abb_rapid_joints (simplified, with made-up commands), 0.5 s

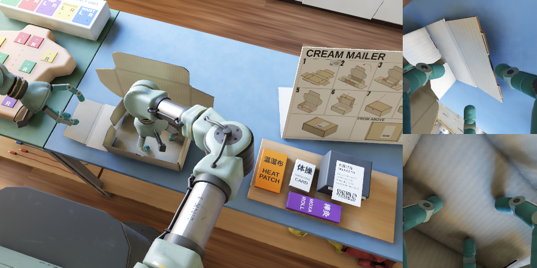R joints 75 14 -105 82 101 -83 -5, 497 -34 16, 1 0 -100, -20 98 0, 74, tips 0 -48 146, 39 21 145, -37 21 145. L joints 42 56 -59 93 117 -63 -41, 485 227 61, 15 -65 -74, -17 72 -67, 73, tips 0 45 146, 39 -22 147, -39 -22 147. Torso joints 347. Base. Camera 166 -278 921, 39 11 -92, 29 -96 1
T_ROB_R: MoveAbsJ [75.2,13.5,-104.6,82.0,101.1,-83.5,-4.7], v10, fine, tool0;
T_ROB_R: g_MoveTo 73.9;
T_ROB_R: Set_thumb [0.0,-47.7,145.9];
T_ROB_R: Set_index [39.0,21.3,144.6];
T_ROB_R: Set_middle [-37.3,20.6,145.0];
T_ROB_L: MoveAbsJ [42.4,55.7,-59.5,93.4,116.6,-63.0,-41.3], v10, fine, tool0;
T_ROB_L: g_MoveTo 73.1;
T_ROB_L: Set_thumb [0.0,44.5,146.3];
T_ROB_L: Set_index [38.5,-22.3,146.6];
T_ROB_L: Set_middle [-38.6,-22.4,146.7];
Set_torso [346.9];
Set_base [0.0,0.0,0.0];

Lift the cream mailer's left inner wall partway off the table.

T_ROB_R: MoveAbsJ [73.4,13.4,-104.8,80.4,100.1,-82.4,-6.1], v20, fine, tool0;
T_ROB_R: g_MoveTo 81.6;
T_ROB_R: Set_thumb [0.0,-48.5,146.7];
T_ROB_R: Set_index [42.1,24.3,147.1];
T_ROB_R: Set_middle [-42.1,24.4,146.8];
T_ROB_L: MoveAbsJ [43.8,53.8,-62.5,92.4,112.7,-62.4,-38.8], v30, fine, tool0;
T_ROB_L: Set_thumb [0.0,44.1,146.1];
T_ROB_L: Set_index [38.6,-22.3,146.5];
T_ROB_L: Set_middle [-38.6,-22.4,146.6];
